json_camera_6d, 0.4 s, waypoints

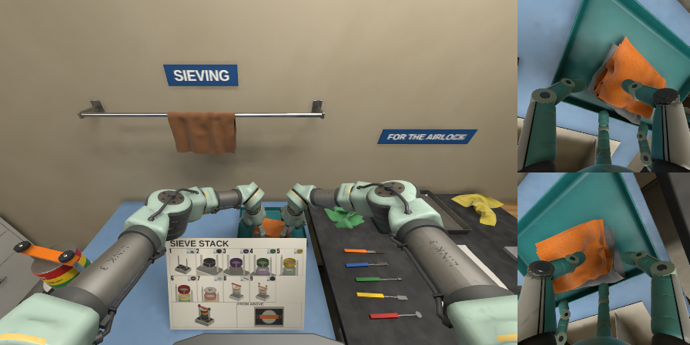R 128 235 817, -5 64 76, 47 69 -55, 61, tips 0 -39 147, 33 19 147, -33 19 147. L -11 231 816, 7 64 76, 53 -67 52, 61, tips 0 39 147, 33 -19 147, -34 -20 147. Base. Head 0 36. Camera 1553, 0 -81 -59
{"right": {"position": [0.128, 0.235, 0.817], "rotation": [0.883, -0.328, 0.335, 0.466, 0.692, -0.552], "gripper": 0.061, "thumb": [0.000, -0.039, 0.147], "index": [0.033, 0.019, 0.147], "middle": [-0.033, 0.019, 0.147]}, "left": {"position": [-0.011, 0.231, 0.816], "rotation": [-0.848, -0.364, 0.386, 0.525, -0.673, 0.520], "gripper": 0.061, "thumb": [0.000, 0.039, 0.147], "index": [0.033, -0.019, 0.147], "middle": [-0.034, -0.020, 0.147]}, "base": [0.000, 0.000, 0.000], "head": [0.001, 0.627]}

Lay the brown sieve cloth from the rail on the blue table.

{"right": {"position": [0.148, 0.151, 0.758], "rotation": [0.941, -0.276, 0.196, 0.339, 0.760, -0.555], "gripper": 0.062, "thumb": [0.000, -0.039, 0.147], "index": [0.034, 0.020, 0.147], "middle": [-0.033, 0.019, 0.147]}, "left": {"position": [-0.031, 0.146, 0.758], "rotation": [-0.936, -0.282, 0.211, 0.352, -0.763, 0.542], "gripper": 0.062, "thumb": [0.000, 0.039, 0.147], "index": [0.033, -0.019, 0.147], "middle": [-0.034, -0.020, 0.147]}, "base": [0.000, 0.000, 0.000], "head": [0.001, 0.625]}
